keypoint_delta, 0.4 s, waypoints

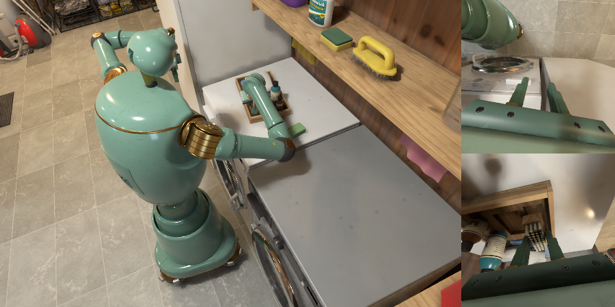R 11 911 1061, -3 86 51, -98 9 -20, 32. L -360 856 1230, -1 100 0, -22 0 98, 39. Base. Camera 1831, -8 77 64, 99 10 0

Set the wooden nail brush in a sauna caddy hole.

R492517496483495504544493516 L500500500 B500500500
